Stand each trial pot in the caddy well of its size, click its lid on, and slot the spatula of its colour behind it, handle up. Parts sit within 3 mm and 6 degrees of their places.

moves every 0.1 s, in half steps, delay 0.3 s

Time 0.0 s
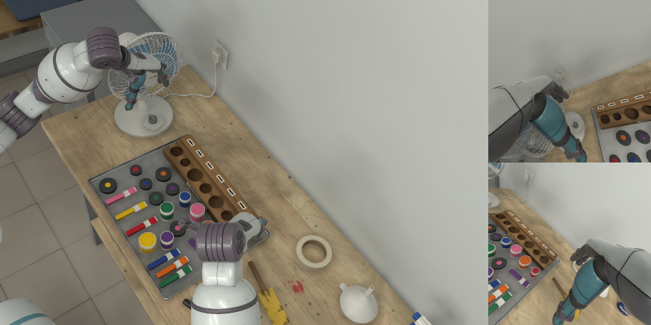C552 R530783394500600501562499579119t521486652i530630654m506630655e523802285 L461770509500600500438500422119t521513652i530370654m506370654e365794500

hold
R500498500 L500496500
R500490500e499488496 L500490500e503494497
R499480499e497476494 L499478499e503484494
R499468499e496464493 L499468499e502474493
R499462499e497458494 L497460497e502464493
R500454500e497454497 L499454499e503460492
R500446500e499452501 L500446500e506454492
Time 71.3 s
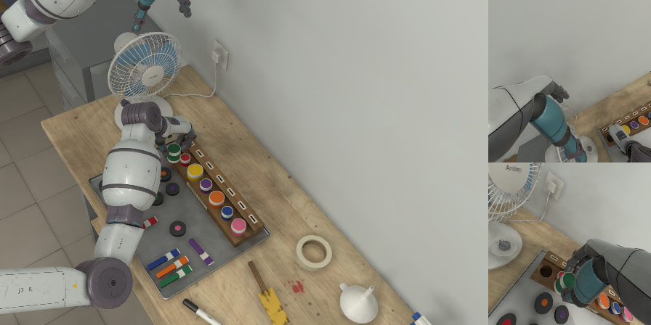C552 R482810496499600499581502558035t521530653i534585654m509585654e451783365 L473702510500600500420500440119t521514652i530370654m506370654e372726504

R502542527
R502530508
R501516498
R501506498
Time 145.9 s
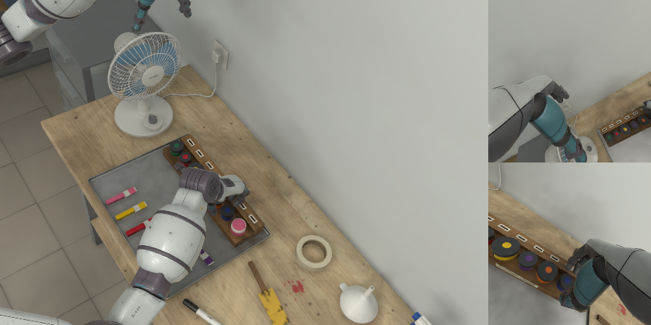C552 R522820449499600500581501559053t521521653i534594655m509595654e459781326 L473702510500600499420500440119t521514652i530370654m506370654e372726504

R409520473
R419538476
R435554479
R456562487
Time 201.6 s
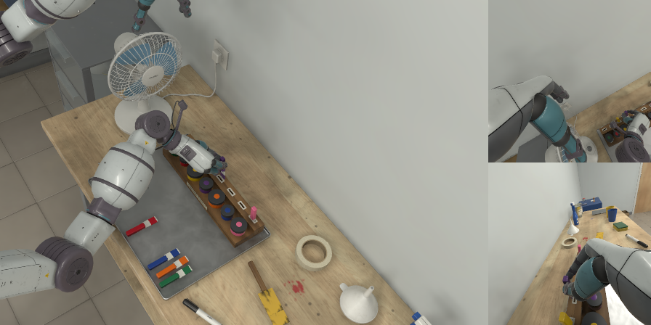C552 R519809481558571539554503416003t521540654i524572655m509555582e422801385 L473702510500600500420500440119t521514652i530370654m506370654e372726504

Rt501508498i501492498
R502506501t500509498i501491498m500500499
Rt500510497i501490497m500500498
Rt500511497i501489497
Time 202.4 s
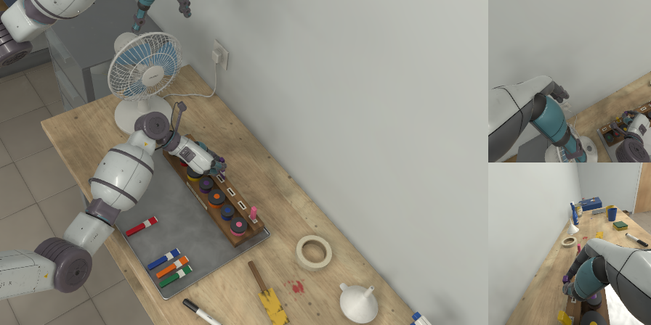C552 R519811481558571539554503416002t521541654i524572655m509556581e421802385 L473702510500600499420500440119t521514652i530370654m506370654e372726504

R504488498t502507498i501492497
R502500497t502506499i501493498m500500501
R501506498m500500502
Rm500500503
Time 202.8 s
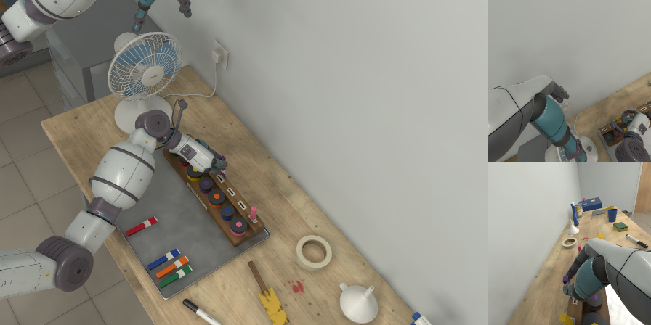C552 R519809481558571539554503416002t520541653i525572656m509555579e422801385 L473702510500600499420500440119t521514652i530370654m506370654e372726504

Rt501507498
hold
hold
R498504499
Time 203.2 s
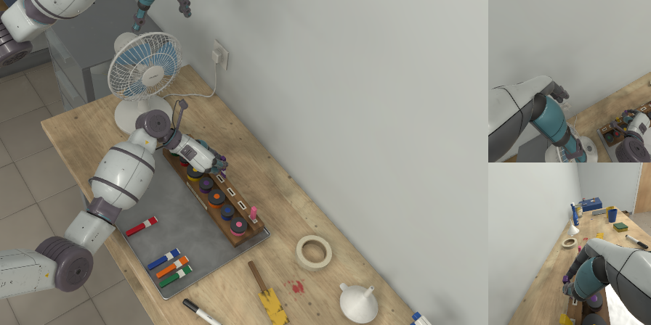C552 R519808481558571539554503416003t521540654i524572655m509555580e422801385 L473702510500600500420500440119t521514652i530370654m506370654e372726504

R498508499
R498512499e503500495
R500512500
R501510498
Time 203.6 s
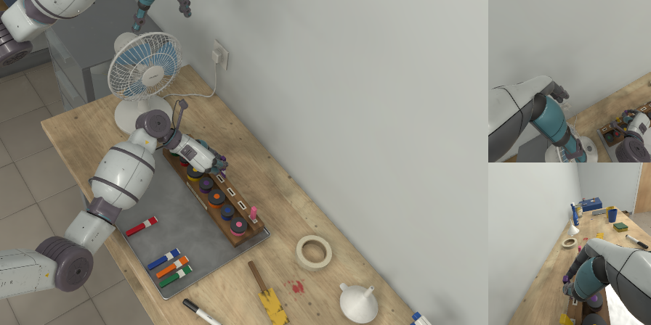C552 R519808481558571539554503416003t521541653i524572655m509556582e422801385 L473702510500600500420500440119t521514652i530370654m506370654e372726504

R500510500
R500508500
Rt501508498
Rt501509498i501491497m500500499
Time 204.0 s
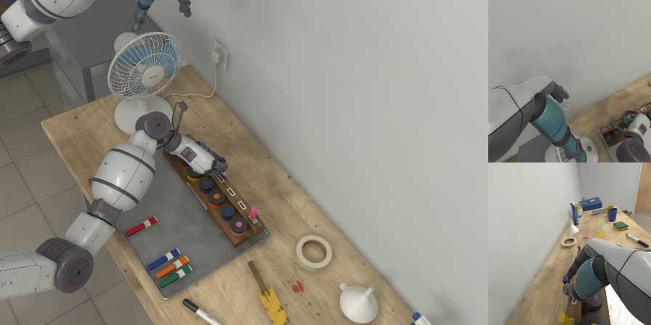C552 R519810481558571539554503416003t521541653i524572655m509556582e422801384 L473702510500600500420500440119t521514652i530370654m506370654e371726504

Rt501510498i501490497m500500498
Rt500511497i501489496
R502500501t501513497i502488496m500500498
R501490503
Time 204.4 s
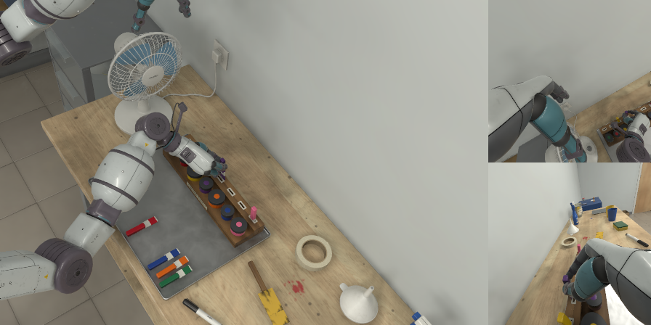C552 R519811481558571539554503416002t521541653i525572655m509556582e422802384 L473702510500600499420500440119t521514652i530370654m506370654e371726504

R501482503
R501478503t501511497i501489497
Rt501507498i500492498
R498500499t501506498i500493498m500500501
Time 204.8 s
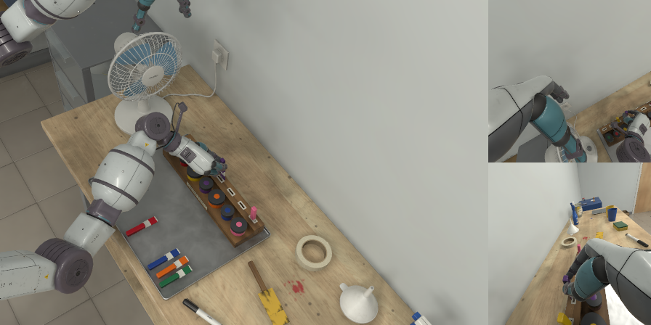C552 R519811481558571539554503416002t521541654i525572655m509556579e422802384 L473702510500600499420500440119t521514652i530370654m506370654e372726504

R498506499m500500502
R500506500i501493498m500500503
hold
hold
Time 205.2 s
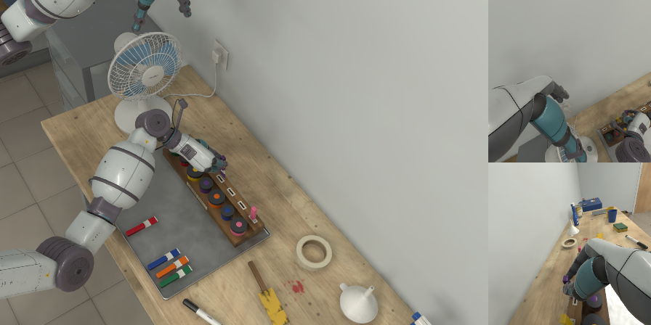C552 R519808481558571539554503416003t520541654i524572656m509556579e423801385 L473702510500600499420500440119t521514652i530370654m506370654e371726504

hold
R502504497
R506508494
R506510494
R502510497
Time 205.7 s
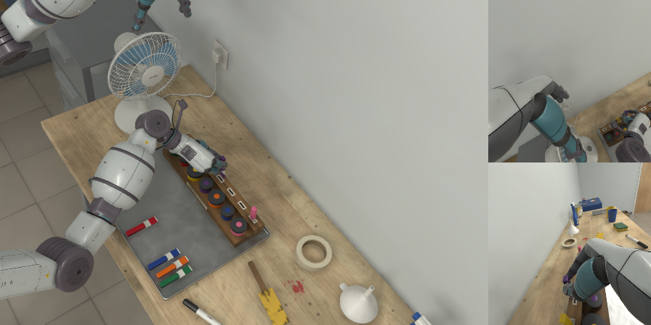C552 R519809481558571539554503416003t520540653i524572655m509556582e422801385 L473702510500600499420500440119t521514652i530370654m506370654e371726504

R500510500
R500510500
hold
R500506500t501508498i501492497
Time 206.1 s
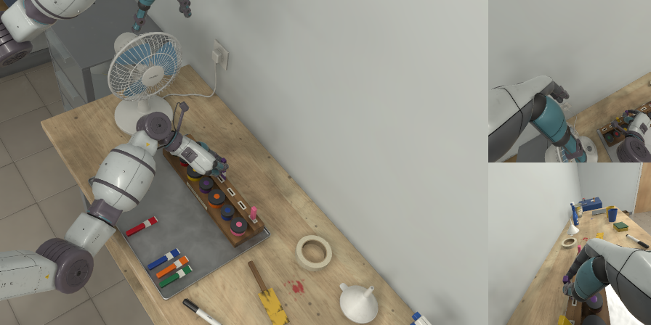C552 R520810480558571539554503416003t520540653i524572655m509556582e422801384 L473702510500600499420500440119t521514652i530370654m506370654e371726504

Rt501509498i502491497m500500499
Rt501510498i502490497m500500498
Rt501511497i502489497m500500497
R502500501t500513497i501488496
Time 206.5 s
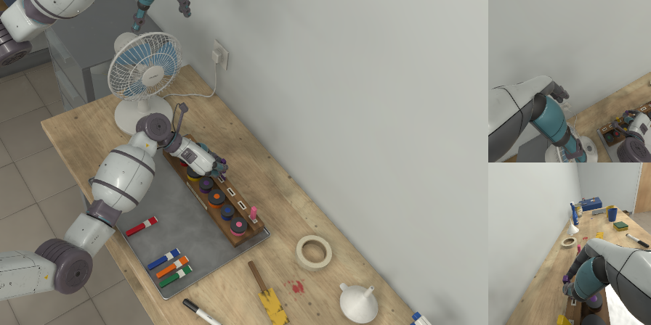C552 R520811480558571539554503416003t521540653i524572655m509556582e422802384 L473702510500600500420500440119t521514652i530370654m506370654e371726504

R502490501
R501484503i502487496
R497482505t502511497i502489497
R495490504t502507498i501492498
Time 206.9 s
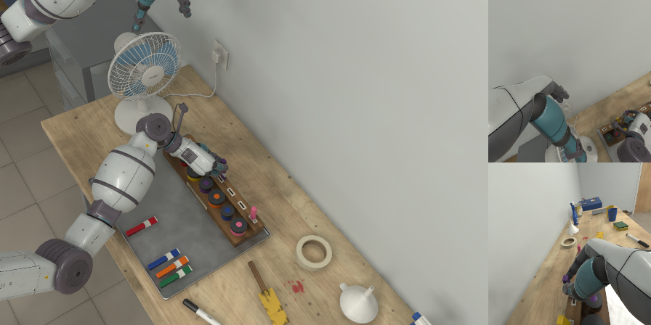C552 R520811480558571539554503416002t521541653i524572655m509556579e422802384 L473702510500600499420500440119t521514652i530370654m506370654e371726504

R496500502t502506498i501493498m500500501
R500504500m500500502
Rm500500503
R501504498
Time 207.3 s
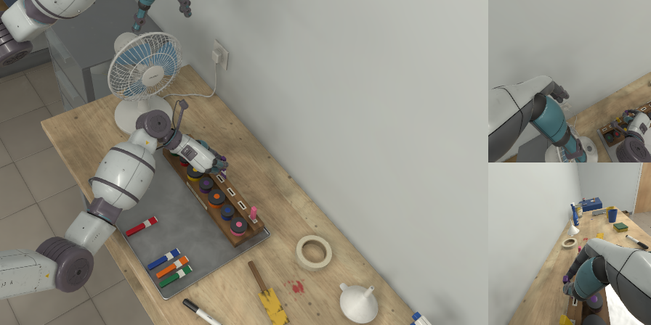C552 R519808481558571539554503416002t520541654i524572656m509556579e422801385 L473702510500600499420500440119t521514652i530370654m506370654e372726504

hold
hold
hold
R495502504
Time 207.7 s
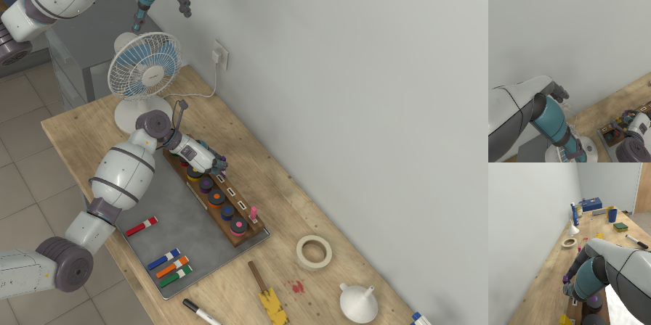C552 R519809481558571539554503416003t520540653i524572655m509555582e422801385 L473702510500600500420500440119t521514652i530370654m506370654e371726504

R494506506499500502500
R494510506
R499510502
R499510502
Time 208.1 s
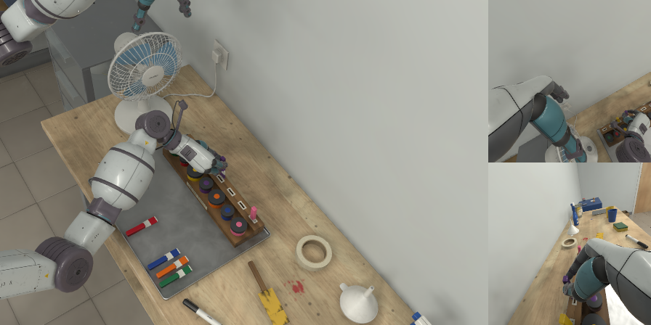C552 R519809481558571539554503416003t520540653i524572655m509556582e422801385 L473702510500600500420500440119t521514652i530370654m506370654e371726504

R500510500
hold
Rt501508499i501493498
Rt501509498i501491497m500500499
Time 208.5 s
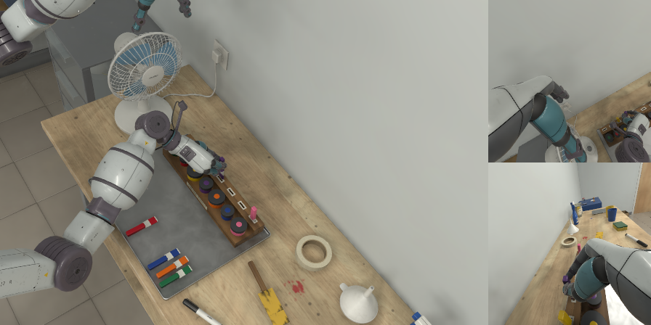C552 R519811482558572539554503416003t521540653i524572655m509556582e421801385 L473702510500600500420500440119t521514652i530370654m506370654e371726504

Rt501511498m500500498
Rt500512497i501489497m500500497
R502500501t501513496i502488496
R502490501e510496499
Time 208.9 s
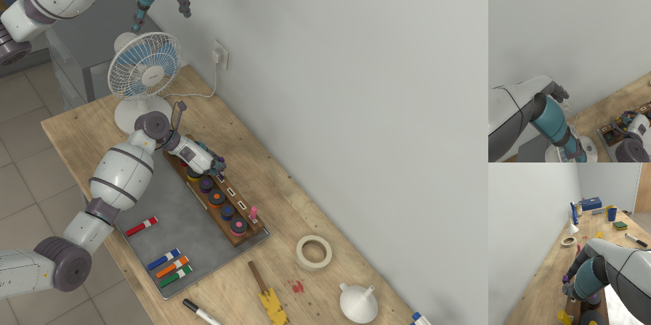C552 R518811481558572539554503416003t521540654i524572655m509556582e421801385 L473702510500600499420500440119t521514652i530370654m506370654e371726504

R503482502
R505480499t501511497i501489496
R505486499t501507499i501492498
R502498497t501506499i501494498m500500501
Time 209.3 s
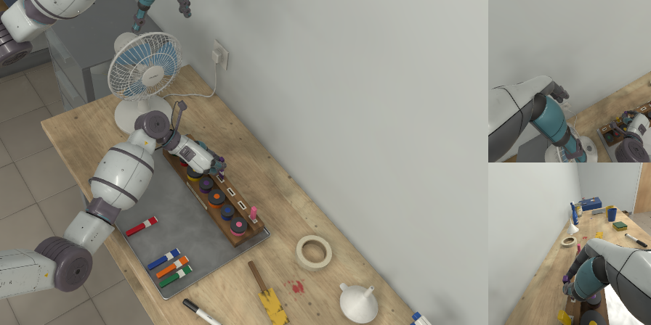C552 R518810482558572539554503416002t521541653i525572655m509556579e422801385 L473702510500600499420500440119t521514652i530370654m506370654e372726504

R501504498m500500502
R500506500t501507498m500500503
hold
hold
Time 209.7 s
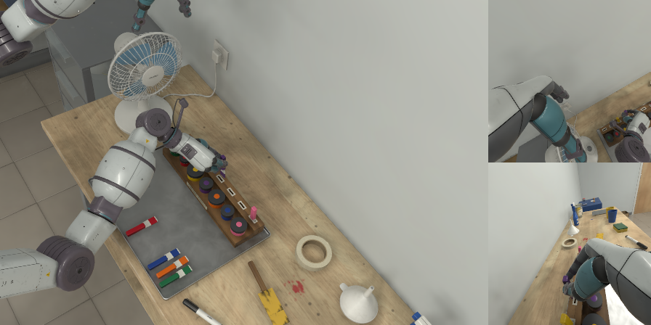C552 R519808481558572539554503416003t521540654i524572655m509556580e423800385 L473702510500600500420500440119t521514652i530370654m506370654e372726504

hold
hold
R501502498500500507500
R501504498500502512500
R501504498501502510500
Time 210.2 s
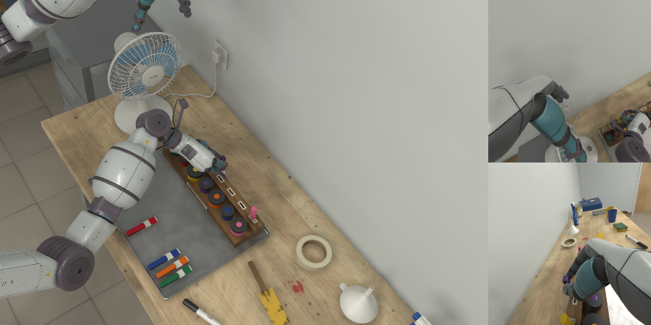C552 R519808481558572539554503416003t521541654i524572655m509556582e423801385 L473702510500600499420500440119t521514652i530370654m506370654e372726504

R498506499
R498508499
R500508500
R500510500
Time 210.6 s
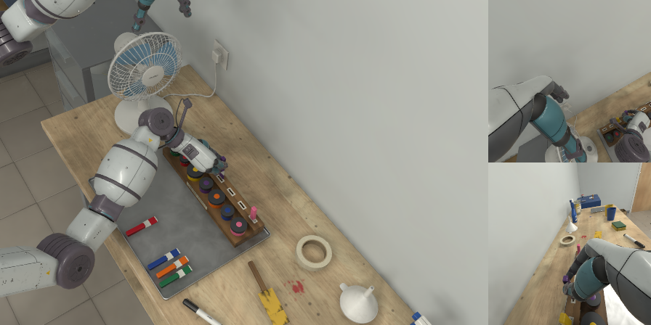C552 R519809481554575539553506415003t521541654i524572655m509556582e423800386 L473702510500600500420500440119t521514652i530370654m506370654e372726504

R500510500
R499508502
hold
Rm500499501
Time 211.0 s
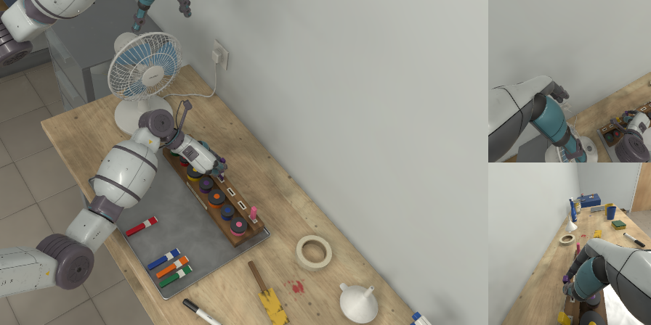C552 R519811481554575539553506415003t521541654i524572655m509556582e423800386 L473702510500600500420500440119t521514652i530370654m506370654e372726504

hold
hold
R501526498
R501548498
R499550497t501507498i501493498
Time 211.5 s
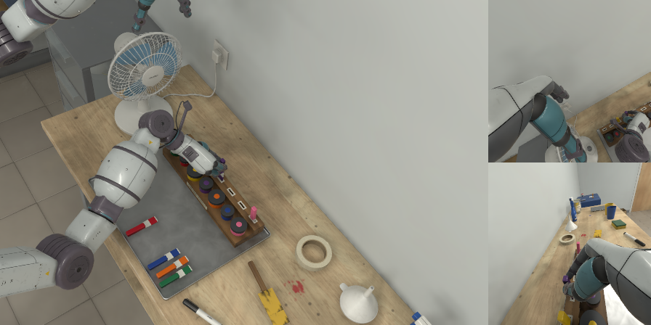C552 R519812481554575539553506415002t521541654i524572655m509555583e422800386 L473702510500600499420500440119t521514652i530370654m506370654e372726504

R500526500
hold
hold
R498502499t501507499
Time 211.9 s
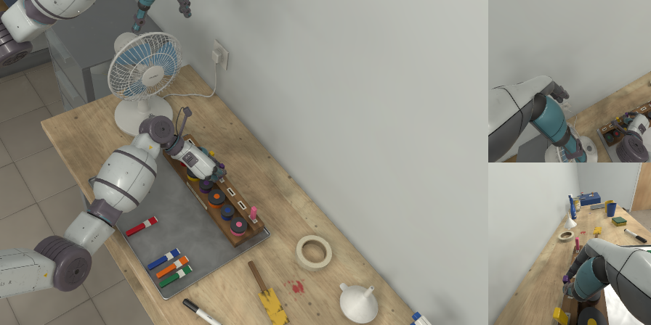C552 R519819481554575539553506415002t521541654i524572655m509555583e421802385 L473702510500600499420500440119t521514652i530370654m506370654e372726504

hold
hold
Rt500503499i500497499
R500500500t500500499i500499500
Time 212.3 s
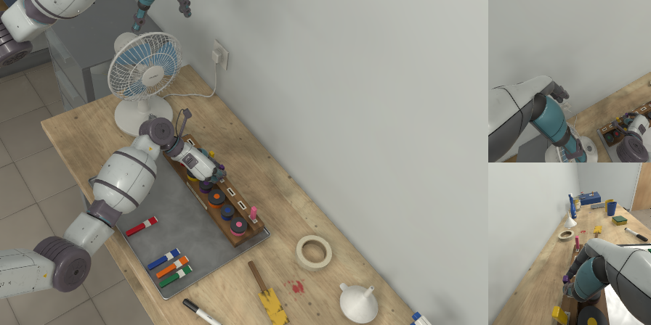C552 R519820481554575539553506415002t521540653i524572655m509555583e420802385 L473702510500600500420500440119t521514652i530370654m506370654e372726504

Rt500499500i500501500
Rt500499500
Rt500499500i500501500
Rt500499500i500501500
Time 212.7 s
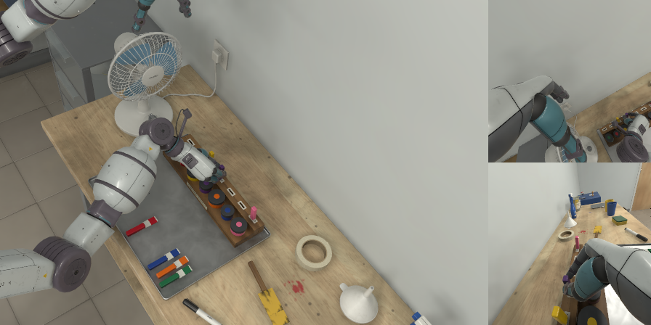C552 R519820481554575539553506415003t521540654i524573655m509555583e420802385 L473702510500600499420500440119t521514652i530370654m506370654e372726504

Rt500495500i499505500
Rt500497500i499506500m500500505
Rt501499500i499504500m500500506
Rm500500506
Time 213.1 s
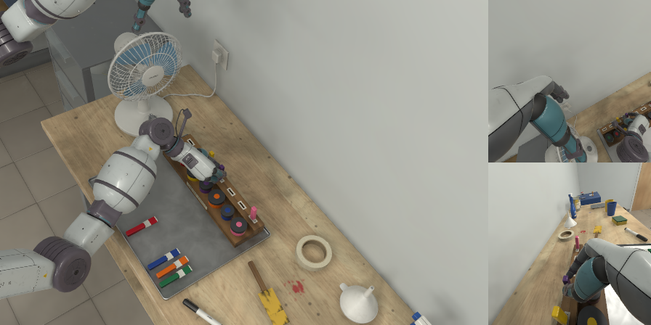C552 R519820481554575539553506415005t521538654i524574655m509555583e420802385 L473702510500600499420500440119t521514652i530370654m506370654e372726504

Rt501502500m499499504
Rm499500503
R495490497m500500503
R485474491e503504488
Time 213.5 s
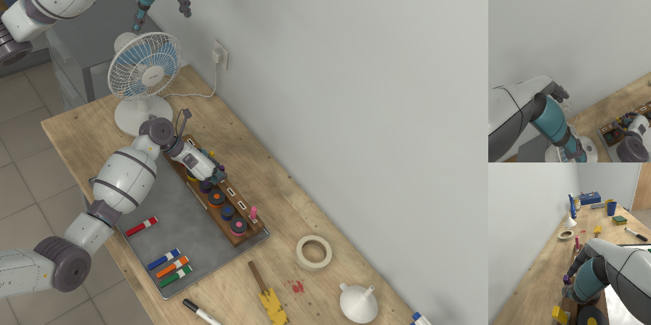C552 R519820481554575539553506415010t521536654i523579655m509554589e420802385 L473702510500600499420500440119t521514652i530370654m506370654e372726504

R465460476
R440454456
R418466438499500497500
R407484429e464562432
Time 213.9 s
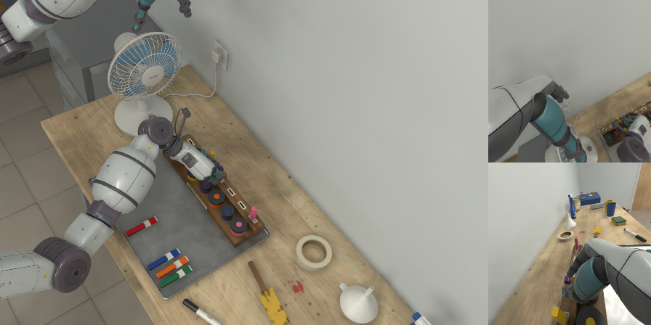C552 R518818480554575539553506415009t521537654i523579655m509554592e421803384 L473702510500600499420500440119t521514652i530370654m506370654e372726504

R404500427499500497500e460560427
R404508427499500497500e457556425
R404510427499500497500e451552426
R404512427499500497500e451548426
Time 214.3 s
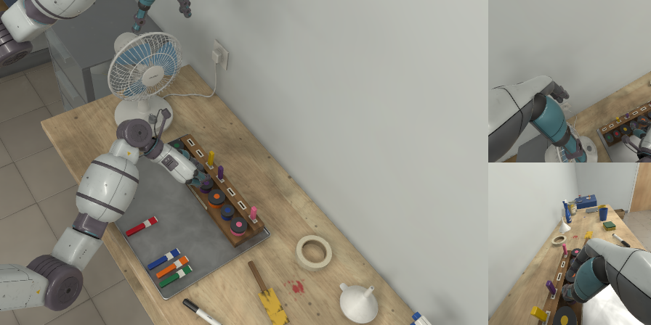C552 R503810469555574539553506415009t521537654i523579655m509554593e415812374 L473702510500600499420500440119t521514652i530370654m506370654e372726504

R404514427499500497500e450546428
R404518427499500497500e449542427
R405530428499500497500e446538423
R411542432e444534419
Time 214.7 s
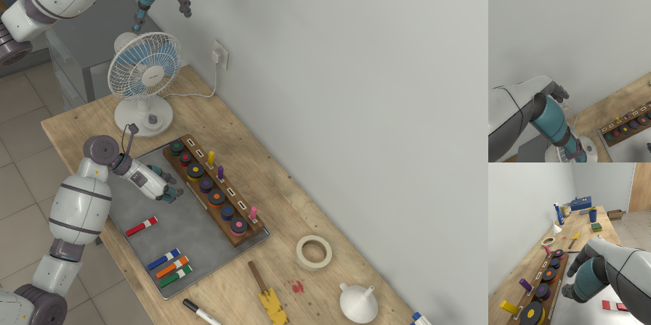C552 R484811455556572540554505416009t521537654i523579655m509554593e406823359 L473702510500600499420500440119t521514652i530370654m506370654e372726504

R421560438499500497500e441528420
R434576451e444524424
R455578466e454516437
R475568480498502499500e468510460
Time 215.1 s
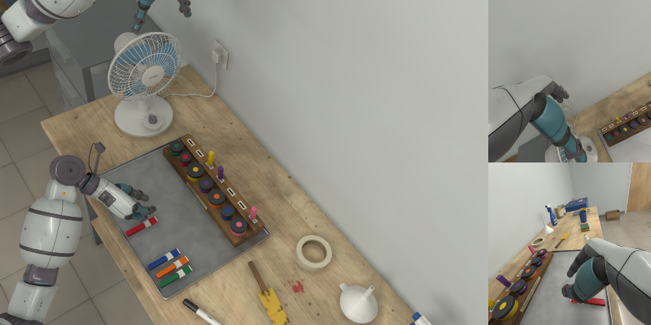C552 R467815442558571541554504416009t521537654i523579655m509554593e395831343 L473702510500600499420500440119t521514652i530370654m506370654e372726504

R491546492e483504478
R498526499500500500500
R500510500
hold
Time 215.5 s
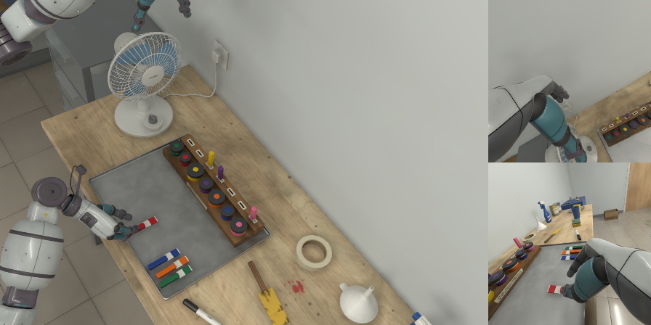C552 R455831433559570540554503416009t521537654i523579655m509554593e386834331 L473702510500600500420500440119t521514652i530370654m506370654e372726504

hold
hold
hold
R500516500
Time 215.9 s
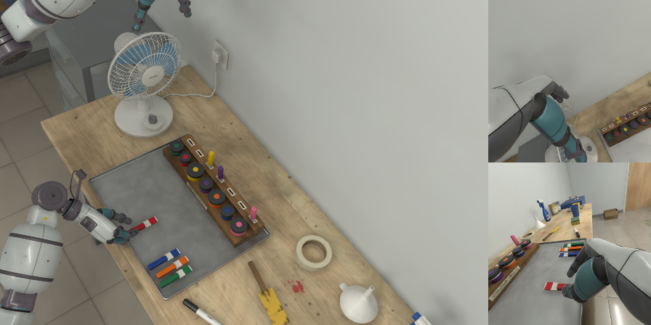C552 R455834433559570540554503416009t521537654i523579655m509554593e385834329 L473702510500600499420500440119t521514652i530370654m506370654e371726504

R499532502
R500538500
R500528500
R500516500
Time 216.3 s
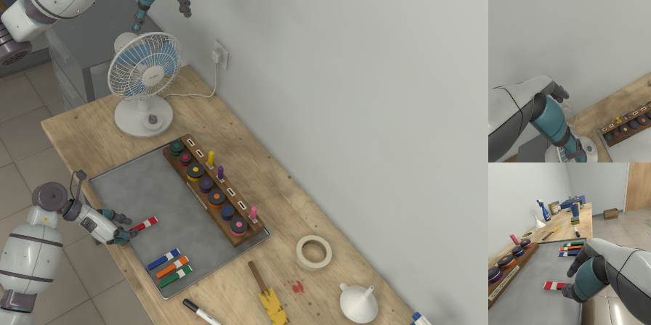C552 R455836433559570540554503416009t521537654i523579655m509554593e385835329 L473702510500600499420500440119t521514652i530370654m506370654e371726504

hold
hold
Rt499500499i500500499
hold
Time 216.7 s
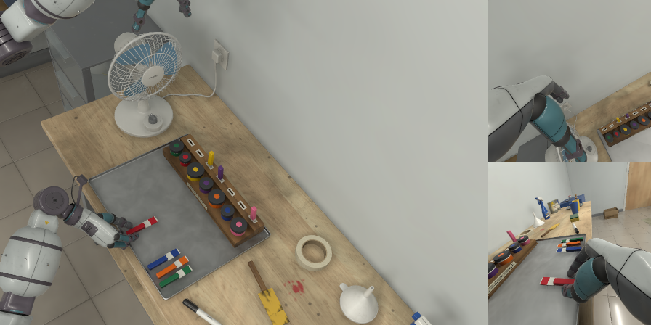C552 R455840433559570541554503416008t522537654i523579655m509554593e383835328 L473702510500600500420500440119t521514652i530370654m506370654e371726504

Rt499504500i501494500
Ri500496500
Ri500495500
Rt498506500i500495500
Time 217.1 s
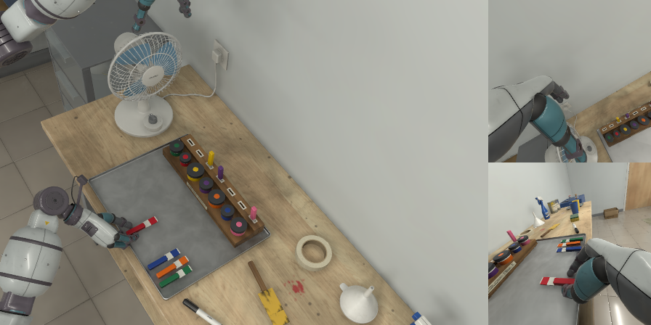C552 R455841433559570541554503416009t523537653i524579655m509554593e383835328 L473702510500600499420500440119t521514652i530370654m506370654e371726504

Rt498507499i500495500
Rt498508499i500496500
Rt499506498i501496499
Rt499509497i501493497m500500497
